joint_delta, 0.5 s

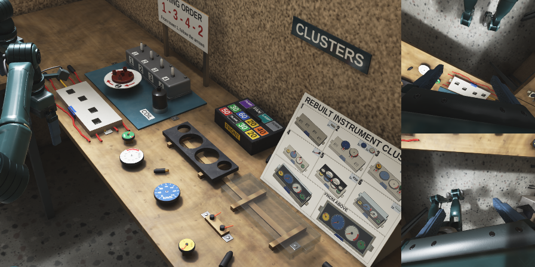R joints 161 72 -126 118 -57 110 -135, 307 -333 300, 0 0 -100, 0 -100 0, 110. L joints 118 -1 -85 71 -65 103 -104, 410 -73 305, 0 0 -100, 0 100 0, 110. Torso joints 369. Base. Camera -207 -1267 1049, 62 50 -61, 63 -77 0

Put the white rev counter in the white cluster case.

R498502498497497500495500 L499495498492499501497500 B516490476
